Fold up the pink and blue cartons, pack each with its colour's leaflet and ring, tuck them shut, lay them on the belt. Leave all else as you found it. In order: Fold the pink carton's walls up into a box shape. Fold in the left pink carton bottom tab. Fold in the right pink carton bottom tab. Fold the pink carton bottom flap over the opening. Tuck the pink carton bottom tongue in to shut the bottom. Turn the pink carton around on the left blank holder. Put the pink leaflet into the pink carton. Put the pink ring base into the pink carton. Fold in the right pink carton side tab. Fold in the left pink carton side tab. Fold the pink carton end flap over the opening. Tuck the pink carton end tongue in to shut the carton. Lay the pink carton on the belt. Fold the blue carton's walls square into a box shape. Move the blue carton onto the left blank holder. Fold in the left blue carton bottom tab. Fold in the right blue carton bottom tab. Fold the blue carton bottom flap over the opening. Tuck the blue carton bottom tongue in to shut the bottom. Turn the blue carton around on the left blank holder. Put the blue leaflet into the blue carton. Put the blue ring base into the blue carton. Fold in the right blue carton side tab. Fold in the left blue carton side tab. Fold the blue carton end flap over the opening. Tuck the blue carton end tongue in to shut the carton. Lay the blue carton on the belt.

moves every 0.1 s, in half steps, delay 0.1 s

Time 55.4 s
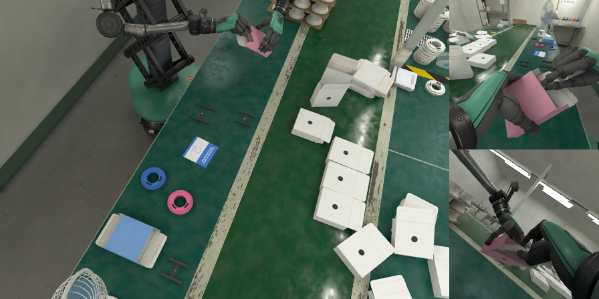C560 R537718519581558495558419502004t515534624i516560625m507546566r490541559l478542553e401704503 L551727521436575482484510598096t515517621i521387621m504392625r487392621l472394601e534685622

Rl501498504
Rm500499504r500500504l500500502
R498496499r500500502l500500501
R488484498m499500502
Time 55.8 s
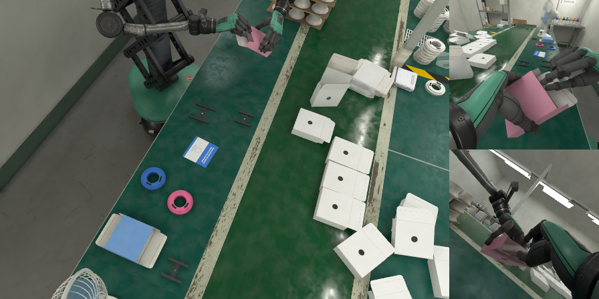C560 R537718519581558495558419502005t515532624i516561625m507543572r490541565l478540558e401704503 L551727521436575482484510598096t515517621i521387621m504392625r487392621l472394601e534685622

R473466494l501499502
R459438491l501500501
R450426488502502501500t500497500i499503500l501500501 L499498506501502498500
R442460472505512507500t500492500i499509500e458444449 L497490537501510489500
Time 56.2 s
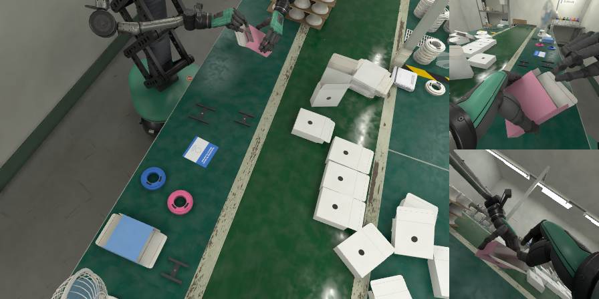C560 R531709518581558495558419502005t515532624i516561625m506543574r490540566l479539559e397699498 L551727521436575482484510598096t515517621i521387621m504392625r487392621l472394601e534685622

R437510453509524517500t500489500i499511500 L497484574500518479500
R434538442511532522500i500509500 L497478595500522475500
R431544443510534524500 L495476598501524473500
R432544441510534524500 L495478598501524473500
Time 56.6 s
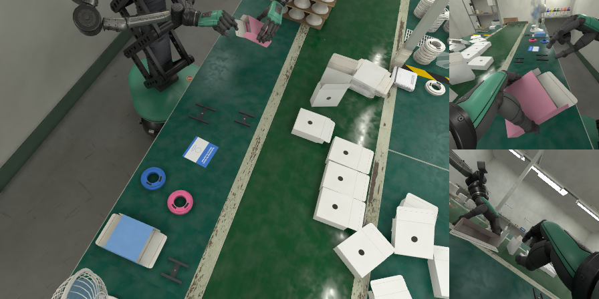C560 R517711508573567485566426487021t515522624i515572625m506543574r490540566l479540560e387690490 L551724536446583490497510599096t515517621i521387621m504392625r487392621l472394601e536682634

R433544439511534522500e460478494 L495480598501524473500
R433544439512534523500e465476492 L496478597503524474500
R435544440512534523500e469478494 L496480589502524476500
R435544440510534524500e472480496 L497486558502516485500
